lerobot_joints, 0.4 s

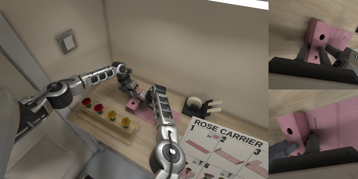R joints 79 0 -88 28 -79 67 25, 619 -9 20, 8 37 -93, -2 -93 -37, 0. L joints 84 4 -94 25 114 -74 15, 622 52 56, 2 -41 -91, -2 -91 41, 37. Torso joints 402. Camera 227 -150 655, 57 29 -77, 47 -88 2
{"right_j1.pos": 78.9, "right_j2.pos": 0.1, "right_j3.pos": -87.6, "right_j4.pos": 27.9, "right_j5.pos": -79.4, "right_j6.pos": 67.5, "right_j7.pos": 25.3, "right_grip.pos": 0, "left_j1.pos": 83.8, "left_j2.pos": 4.1, "left_j3.pos": -93.8, "left_j4.pos": 25.4, "left_j5.pos": 114.3, "left_j6.pos": -73.8, "left_j7.pos": 15.4, "left_grip.pos": 33, "t1.pos": 401.8}

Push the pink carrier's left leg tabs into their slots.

{"right_j1.pos": 81.2, "right_j2.pos": 1.4, "right_j3.pos": -88.3, "right_j4.pos": 27.6, "right_j5.pos": -79.5, "right_j6.pos": 72.5, "right_j7.pos": 24.7, "right_grip.pos": 0, "left_j1.pos": 83.1, "left_j2.pos": 3.8, "left_j3.pos": -93.9, "left_j4.pos": 25.2, "left_j5.pos": 113.7, "left_j6.pos": -72.7, "left_j7.pos": 15.2, "left_grip.pos": 33, "t1.pos": 401.6}
